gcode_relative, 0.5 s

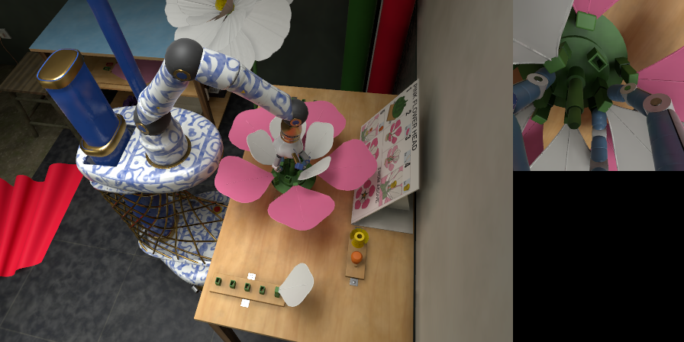R 461 9 896, -16 -1 -99, -99 0 16, 50, tips 0 -60 146, 17 10 147, -16 11 146. Base. Camera 635 -702 1933, -21 53 -82, 97 21 -11

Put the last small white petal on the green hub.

G91 G1 X6.5 Y-7.0 Z63.2 A-0.5 B-1.2 C-2.0 S51.6
M100 (middle) -1.0 -0.9 -0.1
